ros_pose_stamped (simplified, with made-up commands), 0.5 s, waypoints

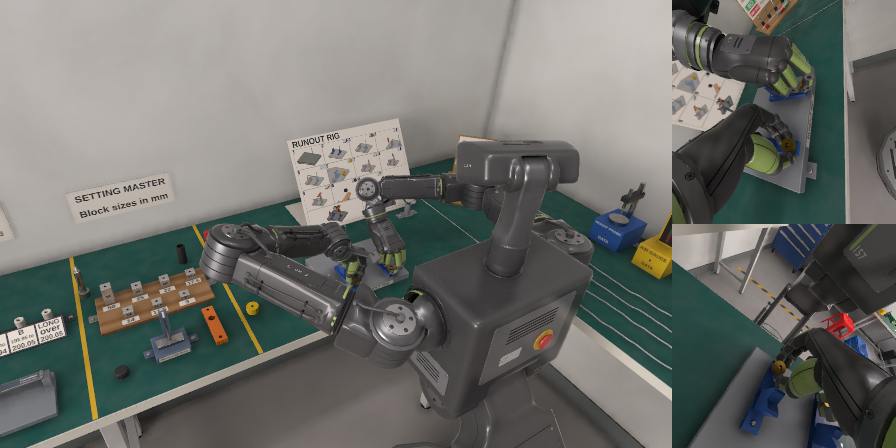R 411 -59 48, -1 0 -100, -100 -4 1, 16, tips 15 34 123, 23 67 126, 6 63 125, -10 40 63, -21 39 57. L 408 60 47, 0 0 -100, -56 83 0, 16, tips 15 -31 124, 24 -64 125, 6 -62 124, -10 -40 63, -22 -40 58. Base. Camera -386 585 882, 71 -42 -57, -49 -87 2
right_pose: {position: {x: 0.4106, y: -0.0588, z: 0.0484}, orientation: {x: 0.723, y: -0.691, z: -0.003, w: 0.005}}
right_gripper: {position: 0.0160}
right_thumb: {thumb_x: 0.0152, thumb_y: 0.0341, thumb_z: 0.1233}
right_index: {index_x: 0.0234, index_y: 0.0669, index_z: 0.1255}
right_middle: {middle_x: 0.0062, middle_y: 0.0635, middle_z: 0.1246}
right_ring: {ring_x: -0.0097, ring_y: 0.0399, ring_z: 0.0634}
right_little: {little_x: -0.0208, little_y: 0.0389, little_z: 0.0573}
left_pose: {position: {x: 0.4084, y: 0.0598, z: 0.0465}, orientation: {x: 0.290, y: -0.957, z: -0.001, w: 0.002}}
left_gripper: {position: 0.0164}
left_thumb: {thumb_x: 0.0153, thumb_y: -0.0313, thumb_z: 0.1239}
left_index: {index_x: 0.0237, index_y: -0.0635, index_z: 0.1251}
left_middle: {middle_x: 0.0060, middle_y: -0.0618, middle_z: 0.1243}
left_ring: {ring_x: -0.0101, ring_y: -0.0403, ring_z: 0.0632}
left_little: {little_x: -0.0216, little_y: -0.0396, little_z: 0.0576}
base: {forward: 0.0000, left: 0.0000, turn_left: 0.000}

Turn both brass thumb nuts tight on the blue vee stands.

right_pose: {position: {x: 0.4111, y: -0.0596, z: 0.0476}, orientation: {x: 0.574, y: -0.819, z: -0.002, w: 0.003}}
right_gripper: {position: 0.0010}
right_thumb: {thumb_x: 0.0165, thumb_y: 0.0450, thumb_z: 0.1203}
right_index: {index_x: 0.0226, index_y: 0.0585, index_z: 0.1234}
right_middle: {middle_x: 0.0061, middle_y: 0.0575, middle_z: 0.1230}
right_ring: {ring_x: -0.0097, ring_y: 0.0399, ring_z: 0.0588}
right_little: {little_x: -0.0206, little_y: 0.0396, little_z: 0.0530}
left_pose: {position: {x: 0.4093, y: 0.0581, z: 0.0474}, orientation: {x: 0.085, y: -0.996, z: -0.002, w: 0.001}}
left_gripper: {position: 0.0014}
left_thumb: {thumb_x: 0.0162, thumb_y: -0.0465, thumb_z: 0.1193}
left_index: {index_x: 0.0228, index_y: -0.0564, index_z: 0.1230}
left_middle: {middle_x: 0.0057, middle_y: -0.0576, middle_z: 0.1229}
left_ring: {ring_x: -0.0100, ring_y: -0.0408, ring_z: 0.0585}
left_little: {little_x: -0.0210, little_y: -0.0399, little_z: 0.0536}
